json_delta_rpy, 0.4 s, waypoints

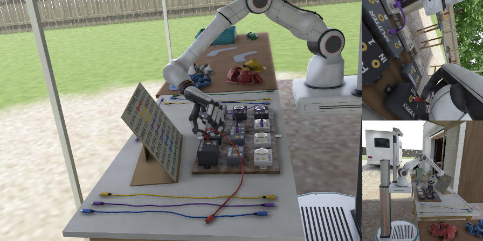R 530 371 104, 5 60 -80, -100 8 0, 0, tips 26 54 154, 26 80 157, 10 64 89, -14 61 79, -31 59 72. Base. Camera 318 1668 687, 21 -91 -36, -98 -18 -11

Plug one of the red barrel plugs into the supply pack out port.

{"arm": {"position": {"x": 0.7, "y": 0.0, "z": 0.3}, "rotation": {"roll": 0.0, "pitch": -0.1, "yaw": 0.0}, "thumb": {"thumb_x": 0.4, "thumb_y": 5.1, "thumb_z": -2.0}, "index": {"index_x": 0.3, "index_y": -3.1, "index_z": -1.1}, "middle": {"middle_x": 0.0, "middle_y": 0.0, "middle_z": -0.3}, "ring": {"ring_x": -0.4, "ring_y": -0.1, "ring_z": 0.3}, "little": {"little_x": 0.9, "little_y": -0.7, "little_z": 0.8}}}
